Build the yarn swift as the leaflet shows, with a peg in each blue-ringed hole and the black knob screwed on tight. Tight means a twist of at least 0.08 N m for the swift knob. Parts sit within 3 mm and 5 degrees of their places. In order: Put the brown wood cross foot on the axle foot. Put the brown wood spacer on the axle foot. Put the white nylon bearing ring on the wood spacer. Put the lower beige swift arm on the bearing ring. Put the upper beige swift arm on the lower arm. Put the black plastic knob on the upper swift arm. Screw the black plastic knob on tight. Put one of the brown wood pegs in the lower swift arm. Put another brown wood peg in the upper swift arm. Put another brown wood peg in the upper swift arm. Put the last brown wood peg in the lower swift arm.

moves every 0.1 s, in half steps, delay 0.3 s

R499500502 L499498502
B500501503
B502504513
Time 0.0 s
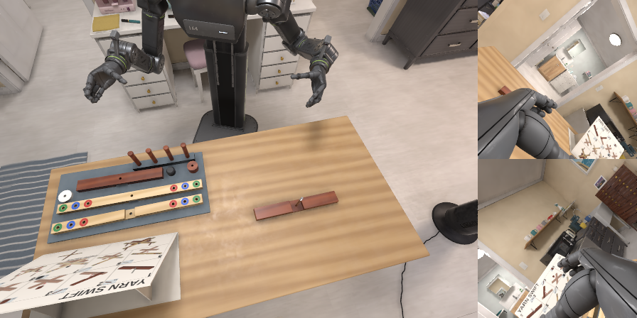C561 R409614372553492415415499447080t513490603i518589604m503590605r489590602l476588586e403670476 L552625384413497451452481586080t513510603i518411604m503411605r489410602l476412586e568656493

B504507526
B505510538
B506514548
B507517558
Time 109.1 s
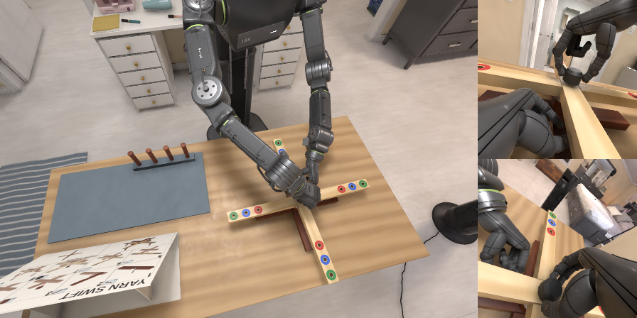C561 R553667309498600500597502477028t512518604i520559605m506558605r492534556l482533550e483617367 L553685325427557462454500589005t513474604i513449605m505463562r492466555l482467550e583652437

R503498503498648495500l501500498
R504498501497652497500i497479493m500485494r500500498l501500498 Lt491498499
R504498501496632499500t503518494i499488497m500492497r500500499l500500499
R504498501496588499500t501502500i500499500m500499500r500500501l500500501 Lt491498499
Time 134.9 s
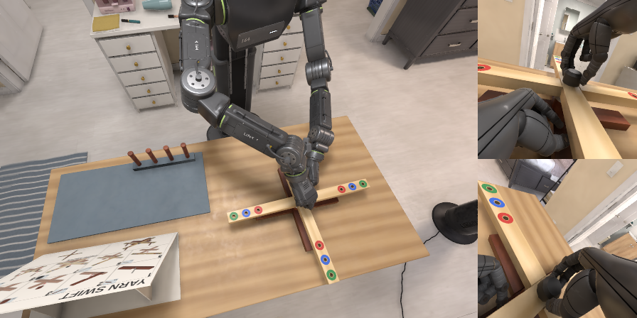C561 R552668309499600502552502414020t508523604i520558605m504554604r492534551l482533546e475608365 L553684325427557462454500589004t513473605i513449606m505463562r492466555l482467550e583652437

R504500501497486501500t501500500i500501500m500501500e499496497
R502500501500422500500t502500500i500502500m500501500
R502500501500380500500t502499500i500503500m500502500 Lt494501500i499499499
R499500502500364500500t502495500i500505500m500505500r500500501
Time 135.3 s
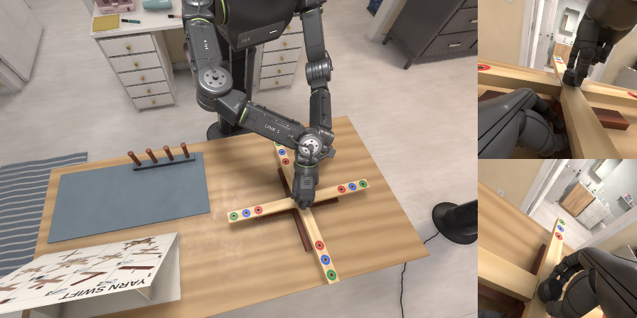C561 R553668310500600500500500400024t506520604i521558605m505555604r492534551l482533546e485608366 L553684325427557462454500589004t513473605i513449606m505463562r492466555l482467550e583652437

R500498500499362497500t503494500m501507500r500500502l500500501 Lt494502500
R499496497499364497500t504496500m501507501l501499502 Li500499500
R499494496498378495500m501505501r500500502l501499502 Li500500501
R501494498498402495500m500501501r500500502l501499502
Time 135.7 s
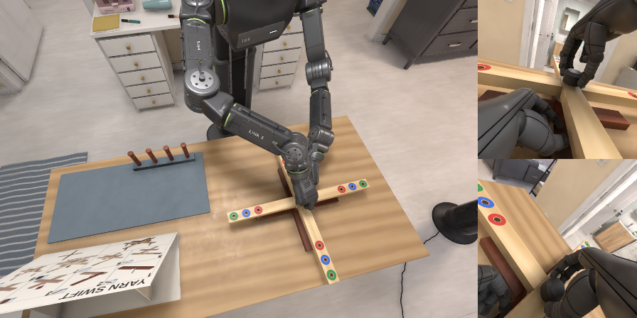C561 R553669310498600502557502418031t509517604i521562605m504560604r492533552l482533546e477608365 L553685325427557462454500589004t514473605i513448605m505463562r492466555l482467550e583651437

R500498500498424495500m500499500
R501500503499436496500r500500501l500500501
R500500500499442497500m500499500
R499500502501446498500t501502501i499498500m500498500r500500501l500501501
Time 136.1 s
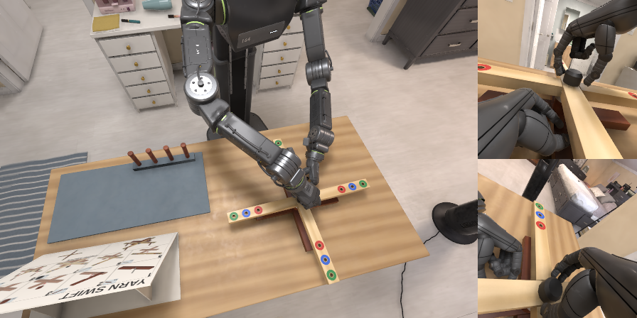C561 R553668309499600500594502467037t512514604i520564605m505565605r492533554l483532549e477612366 L553685325427557462454500589004t514473605i513449606m505463562r492466555l482467550e583652437

R501500504500462500500t501504501i499495500m500495500 Lt494501499
R501500509500482500500t500504500m500495500
R500498506499512502500t500505500i500495500m500495500
R496498505499540502500t500501500m500498500 Li499499500
